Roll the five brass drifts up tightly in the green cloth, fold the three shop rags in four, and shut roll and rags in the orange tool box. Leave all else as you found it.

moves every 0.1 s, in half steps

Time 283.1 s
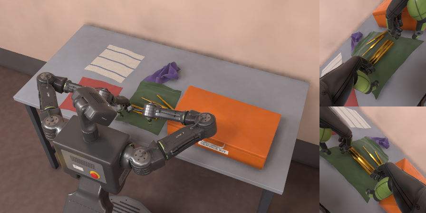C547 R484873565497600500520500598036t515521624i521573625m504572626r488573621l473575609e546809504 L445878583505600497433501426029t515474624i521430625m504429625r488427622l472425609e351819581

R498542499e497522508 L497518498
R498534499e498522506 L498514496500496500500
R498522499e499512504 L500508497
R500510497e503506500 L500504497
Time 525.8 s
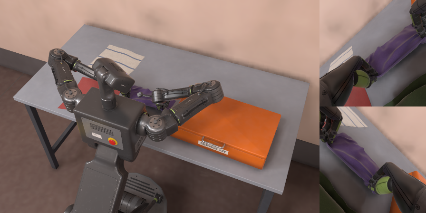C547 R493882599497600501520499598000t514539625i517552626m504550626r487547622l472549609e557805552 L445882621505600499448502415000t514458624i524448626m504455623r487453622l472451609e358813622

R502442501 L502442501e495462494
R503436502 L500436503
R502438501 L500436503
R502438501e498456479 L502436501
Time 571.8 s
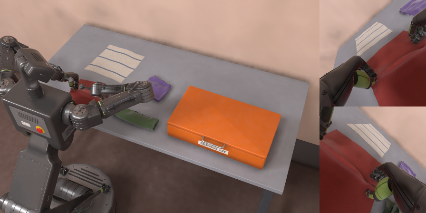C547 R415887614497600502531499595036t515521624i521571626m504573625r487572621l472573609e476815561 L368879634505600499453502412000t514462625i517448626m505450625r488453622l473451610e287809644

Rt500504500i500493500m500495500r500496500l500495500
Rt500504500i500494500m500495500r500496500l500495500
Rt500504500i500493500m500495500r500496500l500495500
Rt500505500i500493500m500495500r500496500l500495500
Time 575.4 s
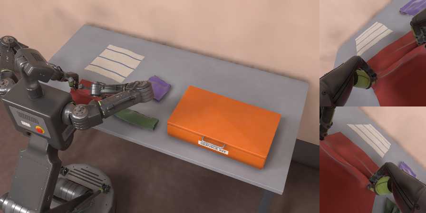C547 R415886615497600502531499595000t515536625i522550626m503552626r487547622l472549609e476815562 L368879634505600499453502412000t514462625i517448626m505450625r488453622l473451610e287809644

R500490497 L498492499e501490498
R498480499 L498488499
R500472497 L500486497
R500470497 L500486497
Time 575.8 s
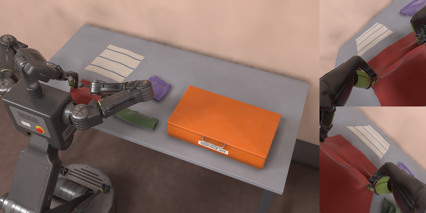C547 R415882614497600502531499595000t515536625i522550626m503552626r487547622l472549609e476813561 L368877634505600499453502412000t514462625i517448626m505450625r488453622l473451610e287807644

R500470497 L500486497
R501470498 L498486499
R501472498e503476492 L500486500
R498474499 L500486500
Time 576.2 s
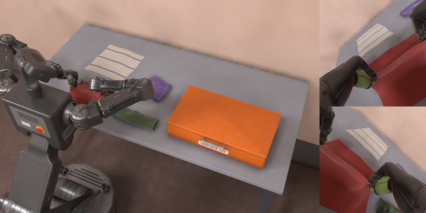C547 R415877614497600502531499595000t515536625i522550626m503552626r487547622l472549609e476809560 L368874634505600499453502412000t514462625i517448626m505450625r488453622l473451610e287806644

R498476499 L498488499
R498482499 L500490497
R500488497
R501492498
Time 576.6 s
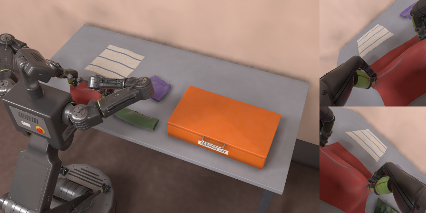C547 R415873614497600502531499595000t515536625i522550626m503552626r487547622l472549609e476806559 L368873634505600499453502412000t514462625i517448626m505450625r488453622l473451610e286805644

L498498499
hold
hold
hold
R498488499 L498486499
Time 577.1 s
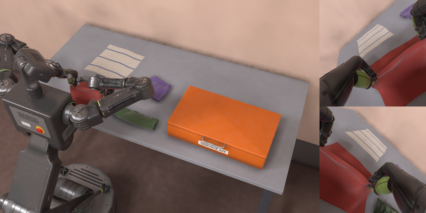C547 R415873614497600502531499595000t515536625i522550626m503552626r487547622l472549609e476806559 L368873634505600499453502412000t514462625i517448626m505450625r488453622l473451610e286805644

R500476497 L498474499
R500462497 L500462497
R498452496 L498452496e495464489
R499448494 L498448496
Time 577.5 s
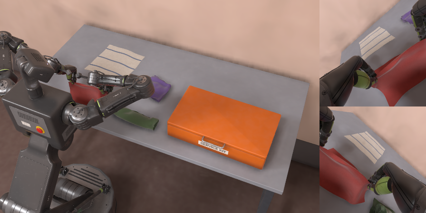C547 R415865614497600502531499595000t515536625i522550626m503552626r487547622l472549609e476802557 L368864634505600499453502412000t514462625i517448626m505450625r488453622l473451610e285800642

R499448494 L498448496
R499448494e499466484 L498448496
R499448494 L496448495
R497450490 L494450491
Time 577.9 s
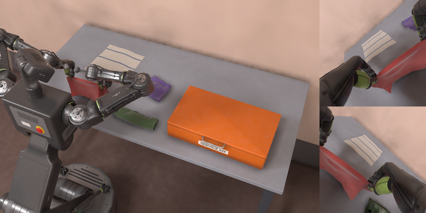C547 R415854613497600502531499595000t515536625i522550626m503552626r487547622l472549609e476795554 L367853633505600499453502412000t514462625i517448626m505450625r488453622l473451610e282793640

R496452488 L494452488
R495456487 L494456488
R496462488 L494462488
R495472489 L495470489
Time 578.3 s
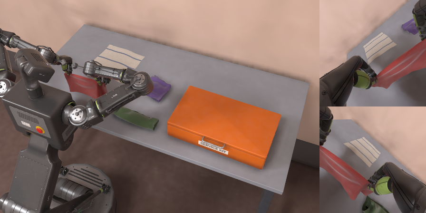C547 R414845611497600502531499595000t515536625i522550626m503552626r487547622l472549609e476791551 L366844631506600499453502412000t514462625i517448626m505450625r488453622l473451610e280789637

R496478492 L497478493
L498490496
hold
hold
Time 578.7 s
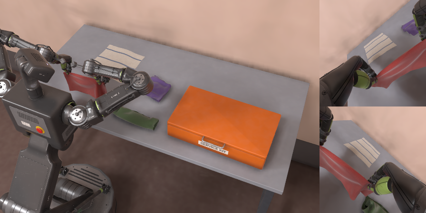C547 R414843610497600502531499595000t515536625i522550626m503552626r487547622l472549609e475790550 L366843630505600499453502412000t514462625i517448626m505450625r488453622l473451610e280788637

hold
hold
hold
hold
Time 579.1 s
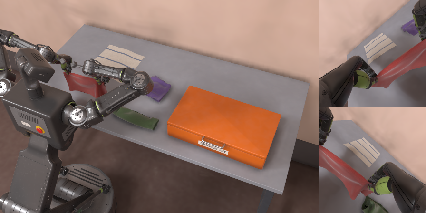C547 R414843610496600502531499595000t515536625i522550626m503552626r487547622l472549609e475790550 L366843630505600499453502412000t514462625i517448626m505450625r488453622l473451610e280788637

hold
hold
hold
hold
hold
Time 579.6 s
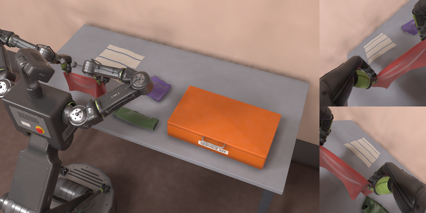C547 R414843610496600502531499595000t515536625i522550626m503552626r487547622l472549609e475790550 L366843630505600499453502412000t514462625i517448626m505450625r488453622l473451610e280788637

hold
hold
R500498500
R502506504 L502506504
R505516511 L505516511
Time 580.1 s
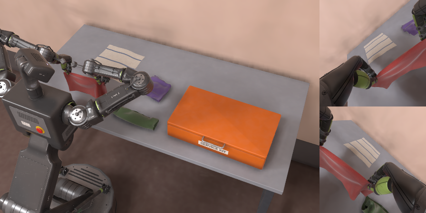C547 R414844611496600502531499595000t515536625i522550626m503552626r487547622l472549609e476790550 L366843631505600499453502412000t514462625i517448626m505450625r488453622l473451610e280788637

R508528520 L508528520
R512536525e501516513 L510536527e507516507
R513536531499500502500 L513536531
R514534532497500500500 L513534531499500502500
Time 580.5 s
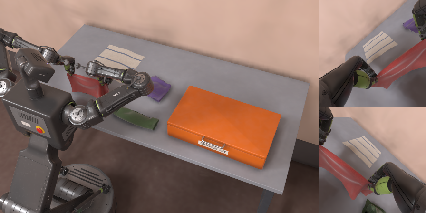C547 R416850615497600501531500595000t515536625i522550626m503552626r487547622l472549609e476794553 L368850636505600499453501412000t514462625i517448626m505450625r488453622l473451610e282792639

R514534532497500500500 L514534532497500500500
R514532532 L514534532497500500500
R513534531499500502500 L514534532
R511534532497500500500 L514534532497500500500
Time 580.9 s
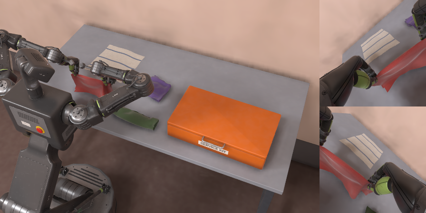C547 R419858623496600499531502595000t515536625i522550626m503552626r487547622l472549609e476799556 L371858643504600497453499412000t514462625i517448626m505450625r488453622l473451610e284797641

R513534534497500500500 L513534534
R513534534496500502500 L513536534497500500500
R514536532e497518515 L514536532496500502500
R514534532499500502500e493514517 L514534529496500502500
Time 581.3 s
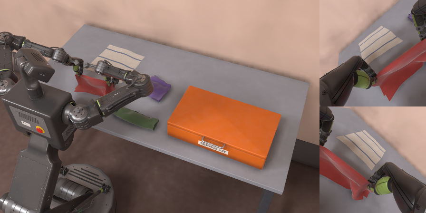C547 R422867631495600496531506595000t515536626i522550626m503552626r487547622l472549609e475803560 L375867652503600494453496412000t514462625i517448626m505450625r488453622l473451610e287802643

R514534532498500503500 L513534531497500500500
R513534531496500502500 L514534532497500500500e517514507
R511534532496500502500 L514534532496498502500
R513534534496500502500 L513534534496498502500
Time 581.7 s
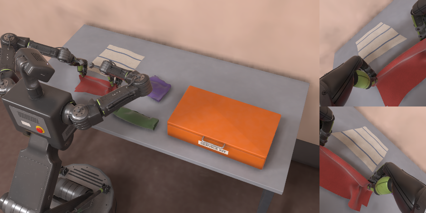C547 R425875638493599493530509595000t515536626i522550626m503552626r487547622l472549609e473807564 L378875659501600490453492412000t514462625i517449626m505450625r488453622l473451610e291805645

R516534533494500501500 L515534535494500501500
R516530533494502501500 L515532535494500501500
R513524531 L513524531497500500500
R510518527 L512518525
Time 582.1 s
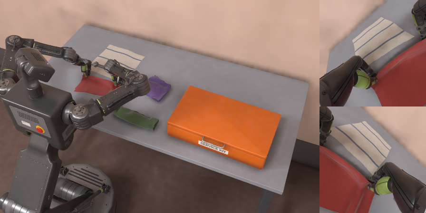C547 R429882645492599489531513594000t515536626i522550626m503552626r487547622l472549609e471811569 L381881665500599487454488412000t514462625i517449626m505450625r488453622l473451610e295810646

R508512520 L509510519
R507506515502500501500 L507506515
R504502508
hold
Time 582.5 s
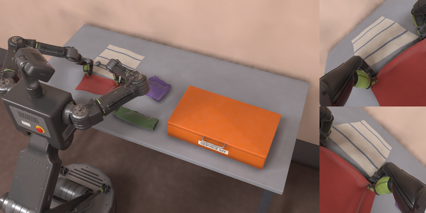C547 R431885650491599489531513594000t515536626i522550626m503552626r487547622l472549609e470813571 L383884670500599487453488412000t514462625i517449626m505450625r488453622l473451610e297811646

L498498499
hold
Rl500501500 Lt504473488m500506497
Rt501514495i498496499m501500499r499506501l499506501 Lt502482493i503509497m500500499r499494501l499495500
Rt500498498i499510500m500511499r499517501l498516501 Lt501501498i503494500m499488501r499487501l497484501
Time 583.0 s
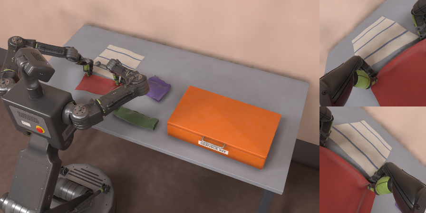C547 R430885650491599489531513594000t515537625i521551626m504553626r487550622l472552610e470813571 L383884670500599487453488412000t515462624i520448626m504448625r487450622l472449610e297811646

Rt500487499i499517500m500515500r499521501l500522500 Lt500514500i503482500m500484500r499478500l498478501
Rt500483499i500520500m500515499r501514500l501516500 Lt499518500i501481500m500485500l501482500
Rt500487500i500515499m500511500r501509499l501509499 Li500484499m500488500r501489499l502490499
Rt500495500i500507499r501505499l501505499 Lt500506500i500494499r501495499l502495499
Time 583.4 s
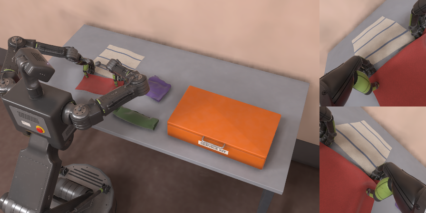C547 R430885650491599489531513594033t515523624i521571625m504570625r487569622l472571609e470813571 L383884670500599487453488412033t515478624i521429625m504430625r487430622l472428610e297811646

Lr501497500
Lm500499500
hold
hold
R498482499t500494500i500506500m500507500r500507500l500506500 L500482497t500506500i500494500m500494500r500493500l500493500
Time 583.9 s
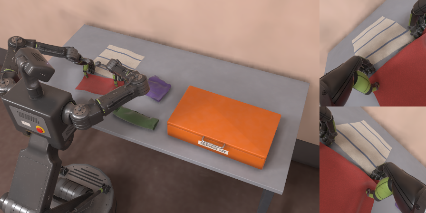C547 R430885650491599489531513594035t515522624i521572625m504571625r487572622l472574609e470813571 L383884670500599487453488412035t515478624i521428625m504428625r488428622l473426610e297811646

R498464499500498500500t500492500i500507500m500508500r500508500e498478499 L500464497t500508500i500492500m500492500r500492500l500492500e497478498
R500458497500494500500l500506500 L500458500500506500500e495474497
R498464496501486498500l500503500 L500464497498514499500m500497500
R498474496503478500500 L501474498500522497500
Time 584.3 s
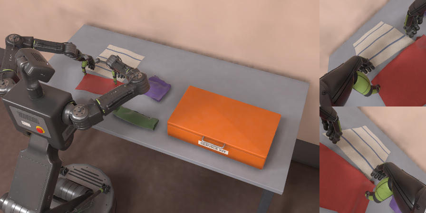C547 R430877649492599489524512596049t515515624i521579625m504579625r487579622l472581609e470809569 L383876670500599486447488416050t515486624i521421625m504420625r488420622l473418610e296807646

R498482496503470500500 L500482500501530496500
R497488493503466500500 L500486500501534496500
R496488492506466499500 L500488497498534496500
R494490491506466499500 L500490497498534496500
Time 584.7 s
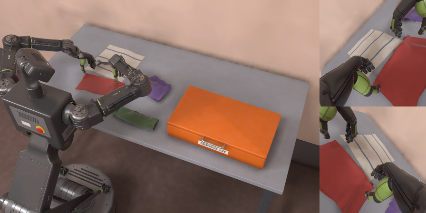C547 R430874648496599491499509600050t515514624i521579625m504579625r487579622l472582609e473809566 L383874670499599486428490431050t515486624i521420625m504420625r488420622l473418610e292808645

R492490490504466501500 L500490497501534496500
R494490488503466500500e507502490 L500492497501534496500
R493492485504466498500e508498486 L500492497499534494500
R493492485506466499500e506502487 L500492497499534494500e499510502
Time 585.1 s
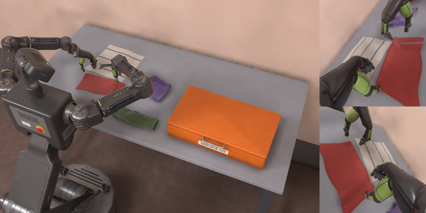C547 R429873646499600493474506596050t515514624i521579625m504579625r487579622l472582609e474809563 L383872670499599486413493452050t515486624i521420625m504420625r488420622l473418610e290810645

R492494484504466501500 L498494496500534497500
R490490483504466501500 L501490498501534496500
R491496479503466500500 L501496496498534496500
R488494479504464498500 L501494496498534496500
